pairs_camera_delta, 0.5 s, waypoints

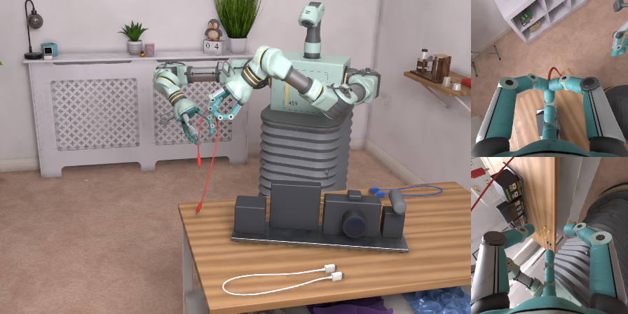R -118 -75 2011, 55 81 -20, 30 3 95, 55, tips 0 -36 146, 30 17 147, -30 17 147. L -72 -135 1738, -72 63 28, -8 -48 87, 0, tips 0 6 133, 7 -5 133, -7 -5 133. Base. Camera 854, 2 -93 -36

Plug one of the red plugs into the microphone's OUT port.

R: position x=+7 y=+2 z=-6 grip=+1 thumb thumb_x=+0 thumb_y=+0 thumb_z=+0 index index_x=+0 index_y=+0 index_z=+0 middle middle_x=+0 middle_y=+0 middle_z=+0 | L: position x=+9 y=-9 z=+2 rotation rx=+1.2 ry=-1.3 rz=-0.6 grip=+12 thumb thumb_x=+0 thumb_y=-17 thumb_z=-14 index index_x=-22 index_y=+13 index_z=-22 middle middle_x=+21 middle_y=+13 middle_z=-22 | base forward=+0 left=+0 turn_left=+0.0
